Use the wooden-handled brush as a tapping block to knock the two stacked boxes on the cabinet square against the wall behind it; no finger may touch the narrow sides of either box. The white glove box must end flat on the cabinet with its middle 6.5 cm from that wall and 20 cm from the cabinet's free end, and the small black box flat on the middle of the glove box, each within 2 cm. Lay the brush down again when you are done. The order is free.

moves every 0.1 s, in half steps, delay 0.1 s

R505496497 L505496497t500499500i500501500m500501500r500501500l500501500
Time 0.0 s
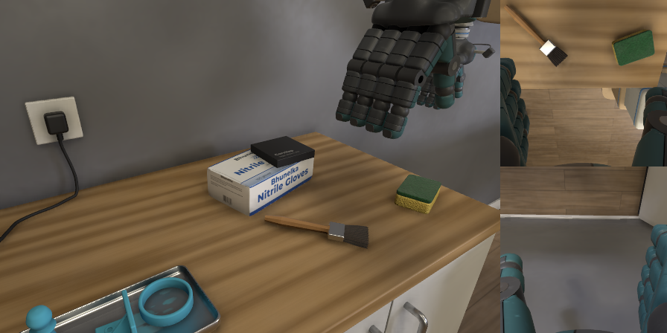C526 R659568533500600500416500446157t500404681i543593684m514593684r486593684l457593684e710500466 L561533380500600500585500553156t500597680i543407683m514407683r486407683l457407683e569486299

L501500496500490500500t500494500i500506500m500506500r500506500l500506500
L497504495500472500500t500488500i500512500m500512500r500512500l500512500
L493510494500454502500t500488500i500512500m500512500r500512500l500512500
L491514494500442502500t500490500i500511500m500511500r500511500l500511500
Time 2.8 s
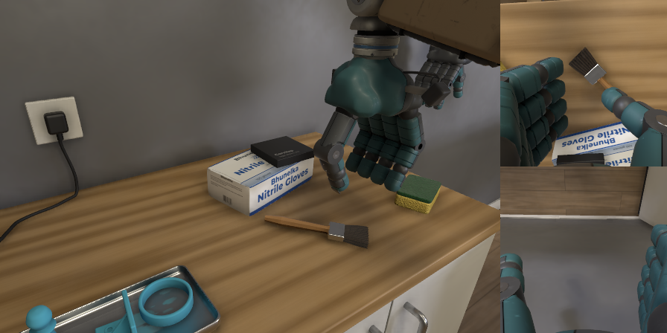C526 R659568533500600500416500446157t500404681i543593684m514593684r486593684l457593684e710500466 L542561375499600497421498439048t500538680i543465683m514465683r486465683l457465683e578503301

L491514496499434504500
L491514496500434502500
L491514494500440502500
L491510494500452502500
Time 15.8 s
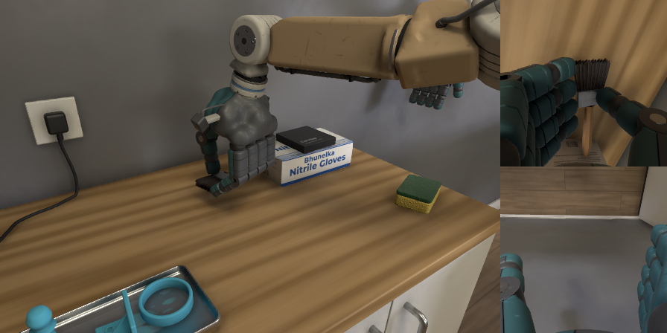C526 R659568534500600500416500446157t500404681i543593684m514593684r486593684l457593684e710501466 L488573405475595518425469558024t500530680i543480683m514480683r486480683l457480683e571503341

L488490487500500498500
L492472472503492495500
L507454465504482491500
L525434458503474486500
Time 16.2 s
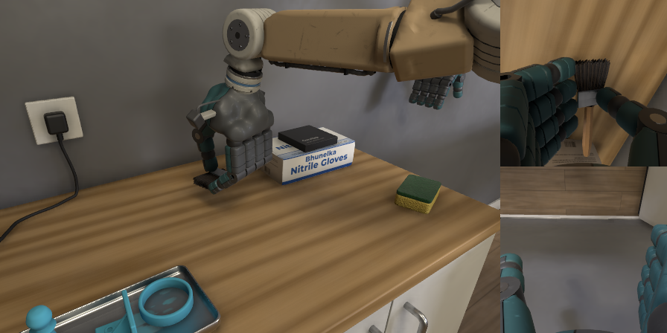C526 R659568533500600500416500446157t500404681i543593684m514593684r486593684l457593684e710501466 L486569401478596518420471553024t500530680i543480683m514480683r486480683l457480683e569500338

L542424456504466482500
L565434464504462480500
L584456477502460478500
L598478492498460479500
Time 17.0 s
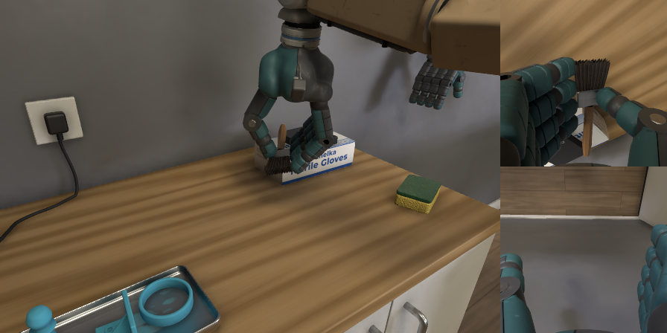C526 R659568534500600500416500446157t500404681i543593684m514593684r486593684l457593684e710500466 L522556395496599512400495501024t500530680i543480683m514480683r486480683l457480683e572503318

L605498503498464479500
L605498503498464479500
L607500504498464479500
L605500503496464481500
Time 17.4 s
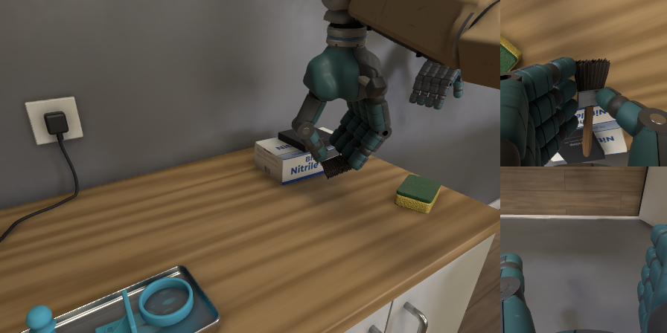C526 R659568533500600500416500446157t500404681i543593684m514593684r486593684l457593684e710500466 L544557395506599511404509474024t500530680i543480683m514480683r486480683l457480683e577508314

L599500504498466481500
L579508504497470483500
L555518501497476485500
L529526500498482489500
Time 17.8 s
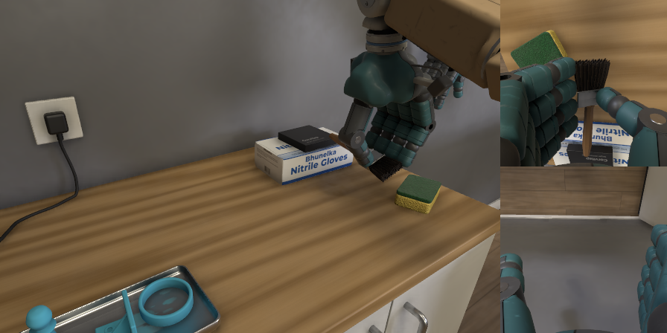C526 R659568533500600500416500446157t500404681i543593684m514593684r486593684l457593684e710500466 L561560396515598511414518453024t500530680i543480683m514480683r486480683l457480683e583514314

L511528498497486493500
L504516499
L504502499500498498500
hold
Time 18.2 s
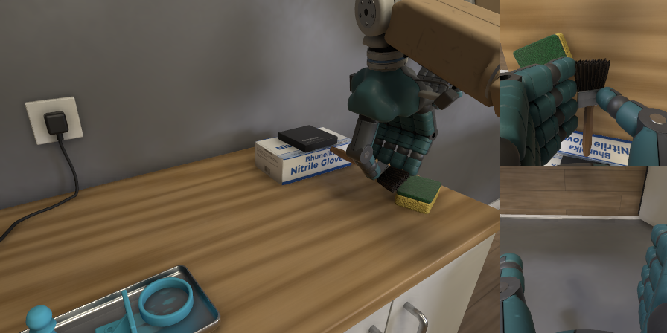C526 R659568533500600500416500446157t500404681i543593684m514593684r486593684l457593684e710500466 L562564396518598511417521448024t500530680i543480683m514480683r486480683l457480683e585516314

L502496498
L500498500t500476491i500507498m500508498r500507498
L496512501
L491526504
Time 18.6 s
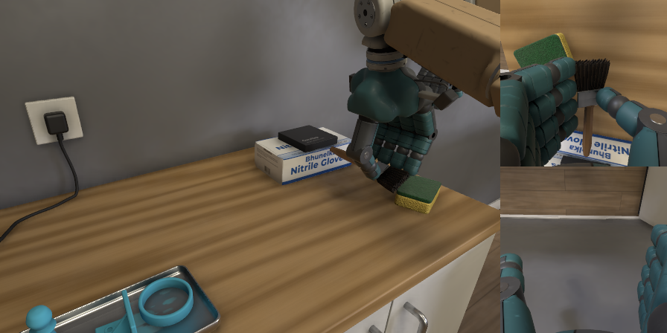C526 R659568533500600500416500446157t500404681i543593684m514593684r486593684l457593684e710500466 L561565396518598511417521448024t500530680i543480683m514480683r486480683l457480683e585516315

L486536509
L482536517
L478522526
L475504534500500502500
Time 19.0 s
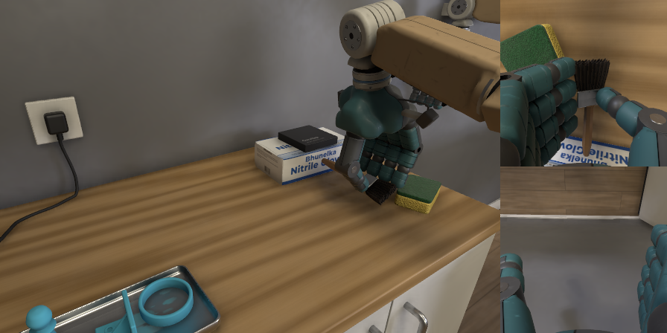C526 R659568533500600500416500446157t500404681i543593684m514593684r486593684l457593684e710500466 L557573400518598511418522448024t500530680i543480683m514480683r486480683l457480683e587519321

L472494535
L470494537
L470496537
L470496537
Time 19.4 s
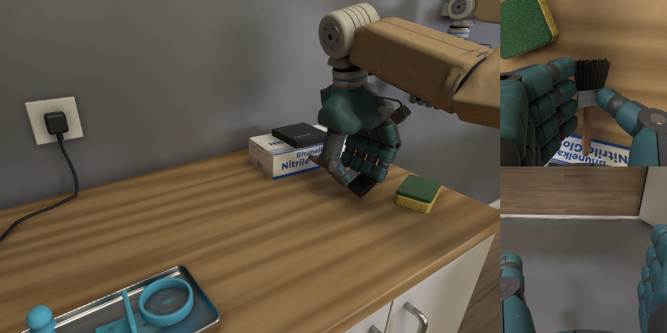C526 R659568533500600500416500446157t500404681i543593684m514593684r486593684l457593684e710500466 L550573408518598511417521448024t500530680i543480683m514480683r486480683l457480683e584518332

L470494535
L468494534
L468496534
L470496535
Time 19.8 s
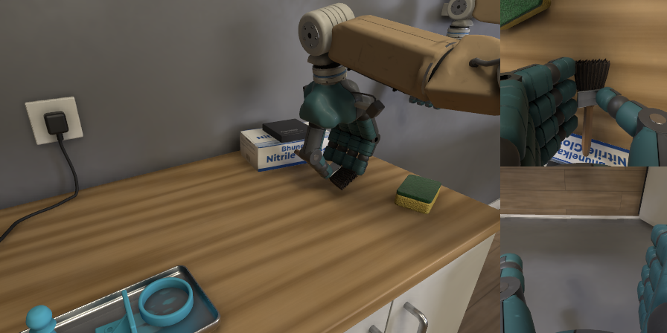C526 R659568533500600500416500446157t500404681i543593684m514593684r486593684l457593684e710501466 L542573416518598511418521448024t500530680i543480683m514480683r486480683l457480683e581515342

L473494531
L480494527
L494494507
L508494483499498504500
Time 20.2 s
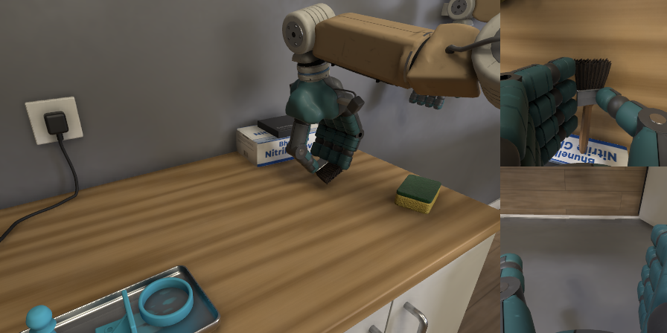C526 R659568533500600500416500446157t500404681i543593684m514593684r486593684l457593684e710501466 L538573421518598511417521448024t500530680i543480683m514480683r486480683l457480683e580512349

L511496455494492507500
L510496441492488509500
L507496448494488509500
L505494466494492507500
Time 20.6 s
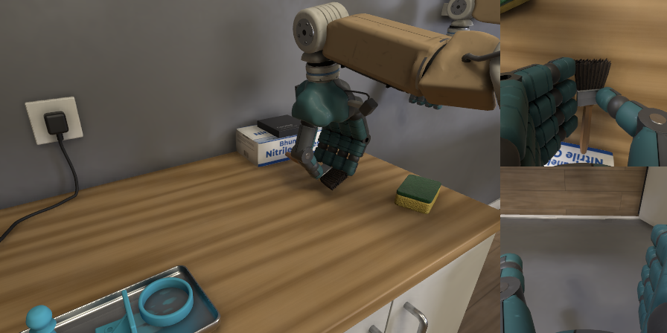C526 R659568533500600500416500447157t500404681i543593684m514593684r486593684l457593684e710501466 L539573411512599508420514441024t500530680i543480683m514480683r486480683l457480683e581515338

L503496484
hold
L502496498
L504494499
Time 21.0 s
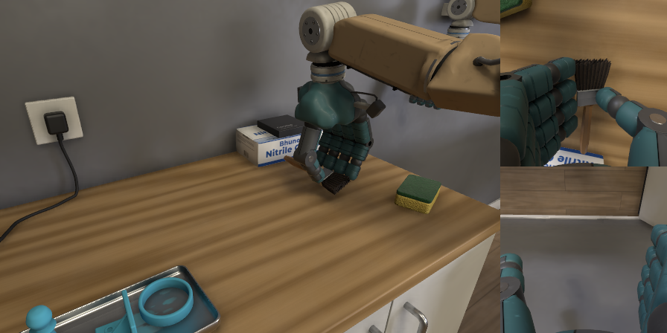C526 R659568534500600500416500446157t500404681i543593684m514593684r486593684l457593684e710500466 L539573409510599506421512440024t500530680i543480683m514480683r486480683l457480683e582516337

L506494499
L515496507
L527496520502500498500
L545494540505498497500
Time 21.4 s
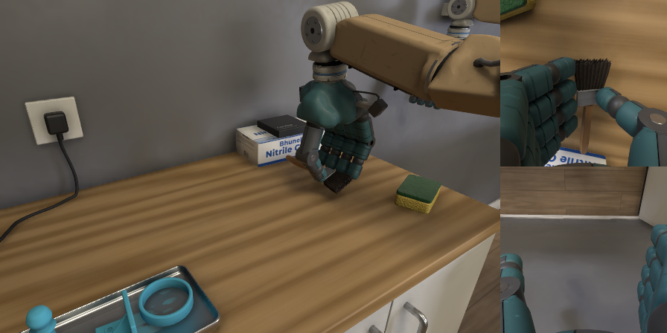C526 R659568533500600500416500446157t500404681i543593684m514593684r486593684l457593684e710501466 L542573411511599507421513440024t500530680i543480683m514480683r486480683l457480683e583517338

L560494555505498495500
L573494564505500495500
L573494562505500495500
L558494555505500495500
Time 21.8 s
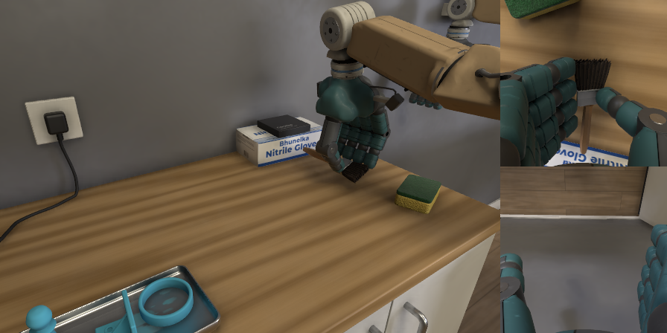C526 R659568534500600500416500446157t500404681i543593684m514593684r486593684l457593684e710500466 L556572424514598511422518440024t500530680i543480683m514480683r486480683l457480683e590522346

L538494545505500495500
L512496533
L489496524
L480496518
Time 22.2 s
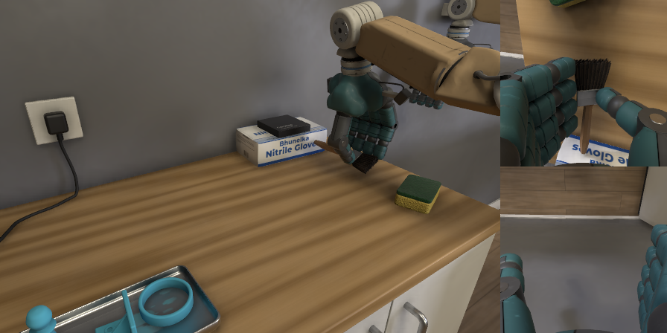C526 R659568533500600500416500446157t500404681i543593684m514593684r486593684l457593684e710501466 L559572432517598512423521440024t500530680i543480683m514480683r486480683l457480683e591521353

L481496510
L495494493
L507494475500498502500
L505496456497494505500
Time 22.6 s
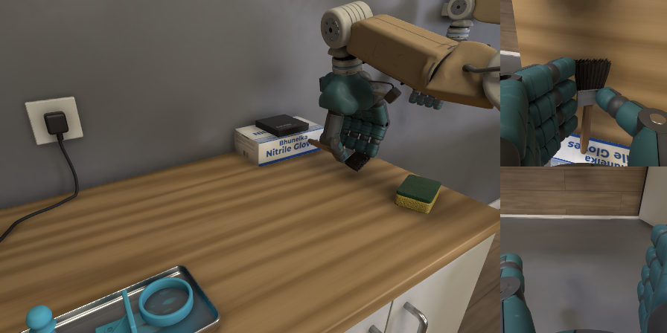C526 R659568534500600500416500446157t500404681i543593684m514593684r486593684l457593684e710501466 L557572431517598512423521440024t500530680i543480683m514480683r486480683l457480683e590521353

L495496446494490507500
L491496453494490507500
L493498466495494505500
L497498483
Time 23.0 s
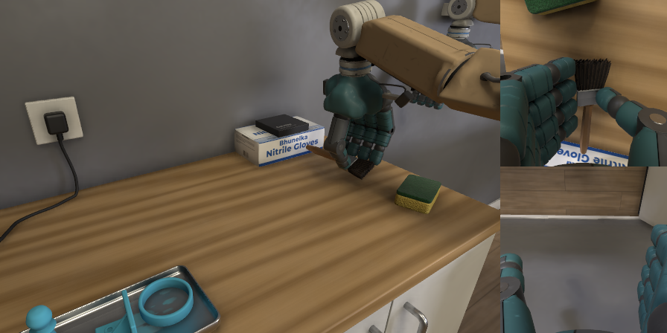C526 R659568533500600500416500446157t500404681i543593684m514593684r486593684l457593684e710501466 L555572422511599510426515435024t500530680i543480683m514480683r486480683l457480683e590522345

hold
hold
hold
L499496484495494503500
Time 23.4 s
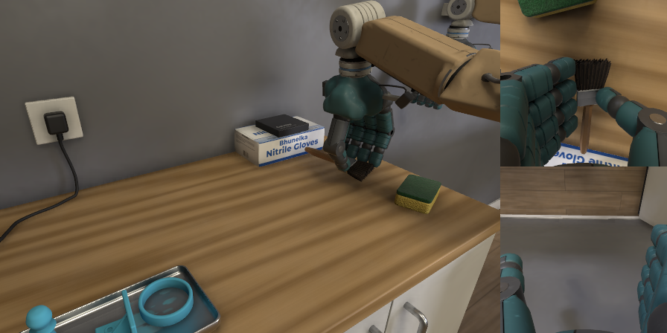C526 R659568534500600500416500446157t500404681i543593684m514593684r486593684l457593684e710500466 L555572421511599509426514435024t500530680i543480683m514480683r486480683l457480683e590522345

L493496464493490507500
L482498437490484508500
L475498415487476512500
L471500402485472515500
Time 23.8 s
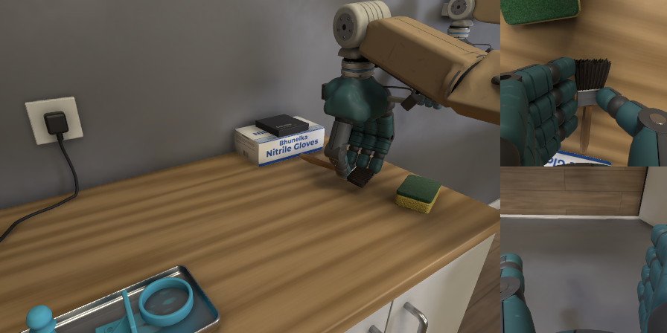C526 R659568533500600500416500446157t500404681i543593684m514593684r486593684l457593684e710501466 L550573409504600503434505425024t500530680i543480683m514480683r486480683l457480683e589522336

L472500398485472515500
L470500396483472515500
L470500398483472515500
L472498406483474515500
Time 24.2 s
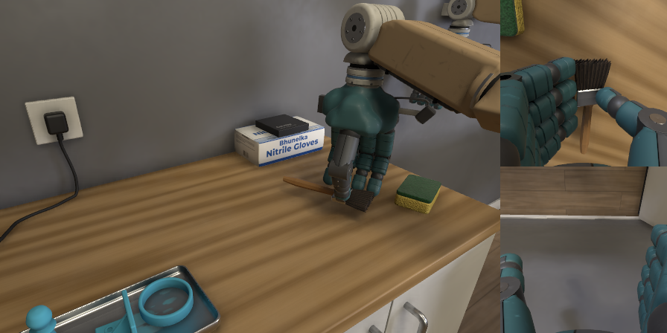C526 R659568533500600500416500446157t500404681i543593684m514593684r486593684l457593684e710500466 L543574387493599491452489413024t500530680i543480683m514480683r486480683l457480683e588520320

L476502419485478513500
L485516446490486508500
L496530471495492503500
L502530490
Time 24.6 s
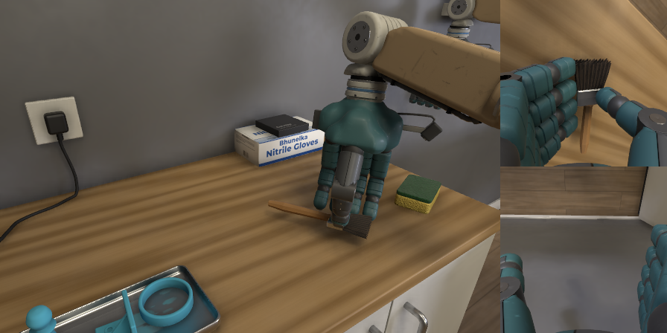C526 R659568533500600500416500446157t500404681i543593684m514593684r486593684l457593684e710500466 L539578374489598483463480409024t500530680i543480683m514480683r486480683l457480683e589519314

L502522498
L502510498
L502500498500500502500
hold
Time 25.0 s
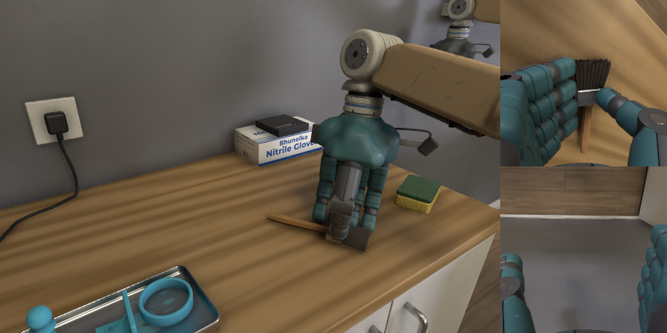C526 R659568533500600500416500446157t500404681i543593684m514593684r486593684l457593684e710500466 L539581374489598482464479409024t500530680i543480683m514480683r486480683l457480683e591521314

hold
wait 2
L504496501
hold
L504494501
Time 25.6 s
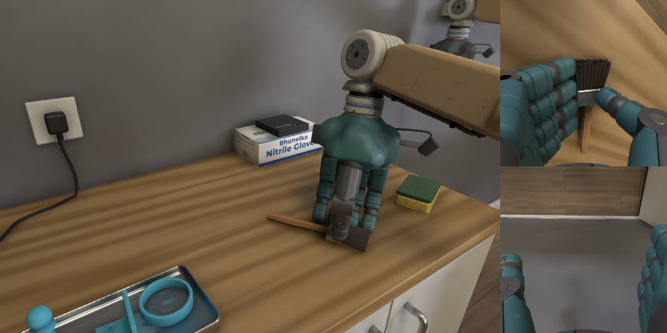C526 R659568533500600500416500446157t500404681i543593684m514593684r486593684l457593684e710500466 L539581374489598482464479409024t500530680i543480683m514480683r486480683l457480683e591521315

hold
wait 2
Lt500488496i500504499m500504499r500504499l500504499
Lt500501500i500501500m500501500r500501500l500501500
Li500499500m500499500r500499500l500499500
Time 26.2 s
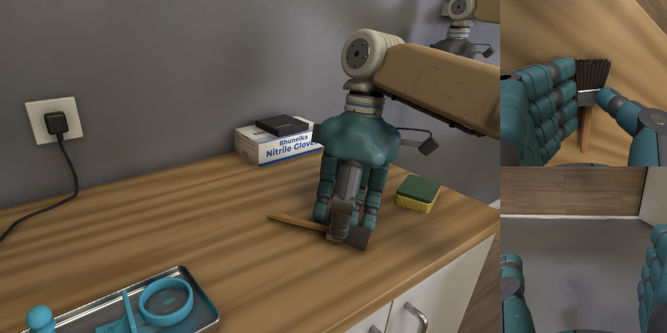C526 R659568533500600500416500446157t500404681i543593684m514593684r486593684l457593684e710500466 L539581374489598482464479409024t500530680i543480683m514480683r486480683l457480683e591521315

Lt500502500i500498500m500498500r500498500l500498500
Lt500502500i500497500m500497500r500497500l500497500
Lt500503500i500497500m500496500r500497500l500497500
Lt500505500i500491500m500491500r500491500l500491500
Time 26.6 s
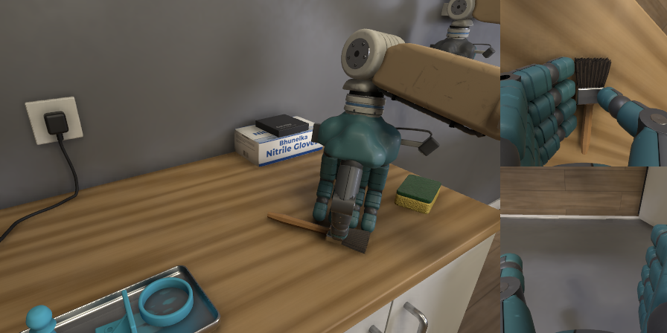C526 R659568533500600500416500446157t500404681i543593684m514593684r486593684l457593684e710500466 L539581374489598482464479409029t500532680i543478683m514478683r486478683l457478683e591521315

Lt500503500
Lt500501500
Li500497500
L502490498t500504500i500493500m500494500r500494500l500494500
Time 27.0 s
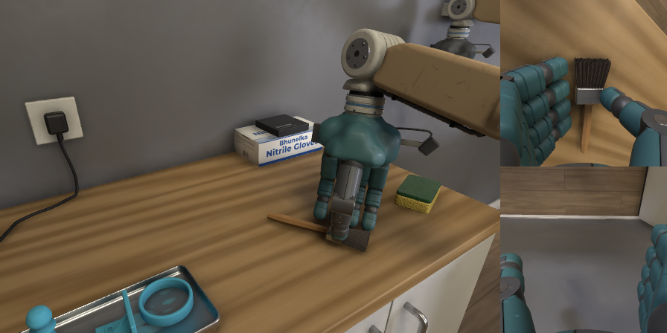C526 R659568533500600500416500446157t500404681i543593684m514593684r486593684l457593684e710500466 L539581374489598482464479409039t500535680i543470683m514470683r486470683l457470683e591521315

L502478498t500507500i500489500m500492500r500492500l500492500
L505454497502500500500t500505500i500494500m500494500r500495500l500495500
L507430495504500499500t500509500i500492500m500492500r500492500l500492500
L510414490509500494500t500512500i500489500m500489500r500489500l500489500
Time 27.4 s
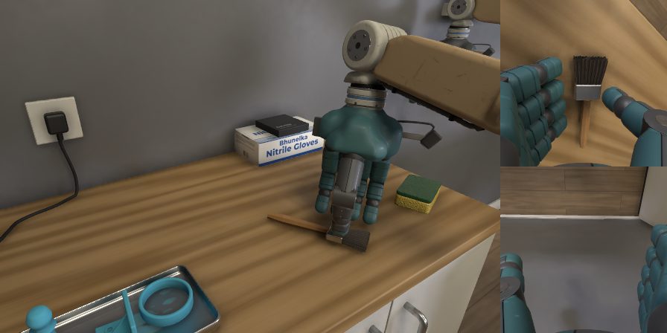C526 R659568533500600500416500446157t500404681i543593684m514593684r486593684l457593684e710500466 L540575374489598483464480409051t500540680i543463683m514463683r486463683l457463683e587517311

L515406485514500491500t500517500i500484500m500484500r500484500l500484500
L518404481517500489500t500519500i500483500m500483500r500483500l500483500
L520408482517500487500
L517424485515500489500i500493500m500493500r500493500l500493500
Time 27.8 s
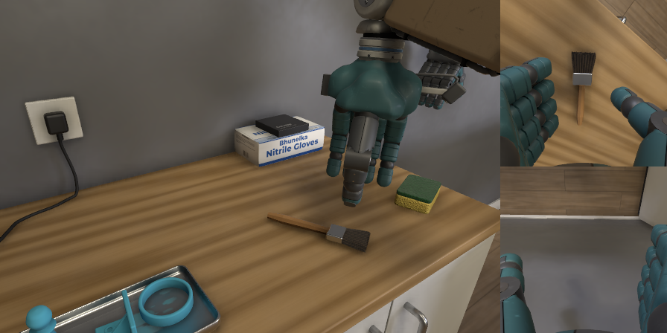C526 R659568533500600500416500446157t500404681i543593684m514593684r486593684l457593684e710500466 L543556371495600493462492408083t500555681i543446684m514446684r486446684l457446684e576495296

L512446490510500492500
L509466496505498495500
hold
hold
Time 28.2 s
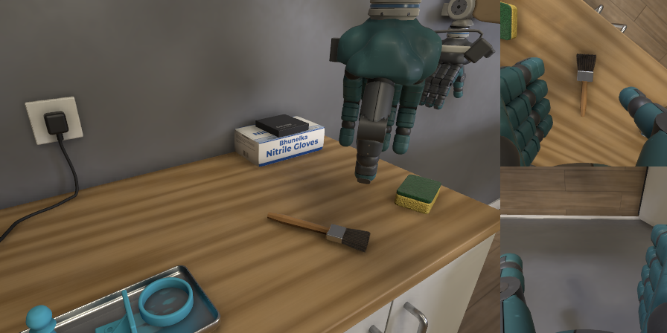C526 R659568533500600500416500446157t500404681i543593684m514593684r486593684l457593684e710500466 L545546370500600499462499407093t500561680i543442684m514442684r486442684l457442684e572482291

hold
hold
hold
L503494496
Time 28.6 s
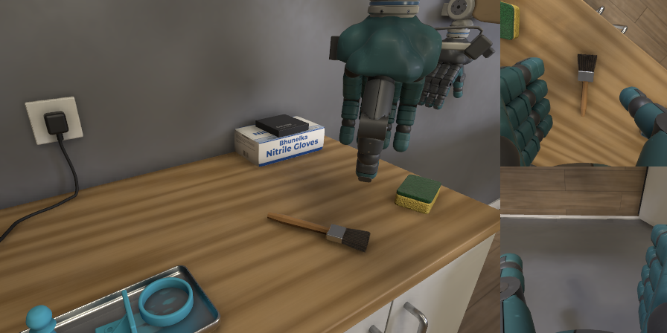C526 R659568533500600500416500446157t500404681i543593684m514593684r486593684l457593684e710500466 L545546370500600499463499407094t500561680i543442684m514442684r486442684l457442684e572482291

L501494494
hold
L503496495
hold
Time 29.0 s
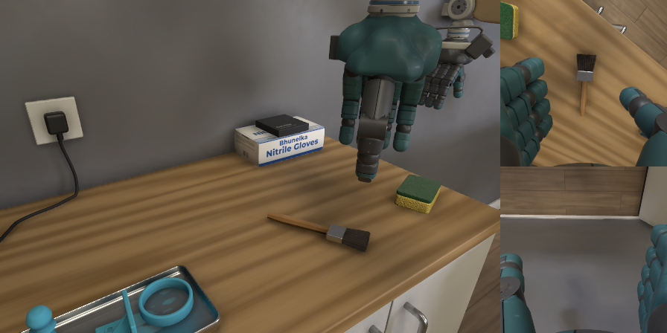C526 R659568533500600500416500446157t500404681i543593684m514593684r486593684l457593684e710500466 L545546369500600499463499407094t500562680i543442684m514442684r486442684l457442684e572481290

hold
hold
hold
hold
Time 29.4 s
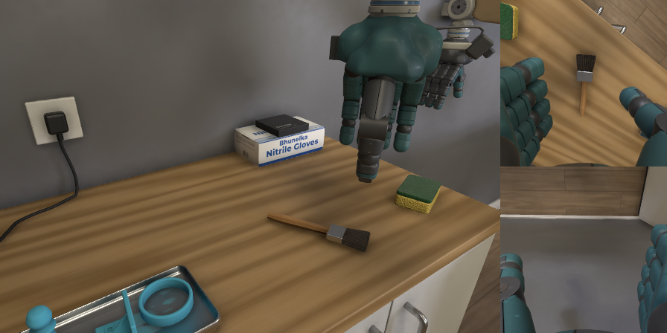C526 R659568533500600500416500446157t500404681i543593684m514593684r486593684l457593684e710500466 L545546369500600499463499407094t500562680i543442684m514442684r486442684l457442684e572481290

hold
hold
hold
hold
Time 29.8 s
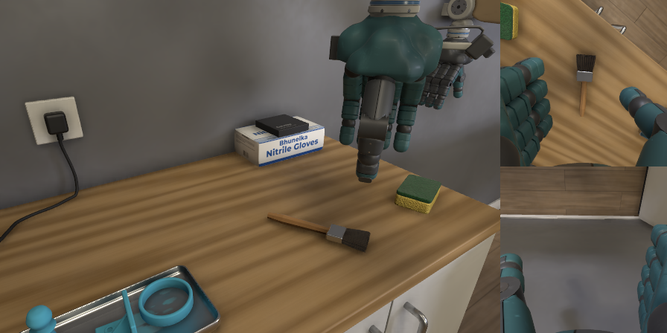C526 R659568533500600500416500446157t500404681i543593684m514593684r486593684l457593684e710500466 L545546369500600499463499407094t500562680i543442684m514442684r486442684l457442684e572481290

done
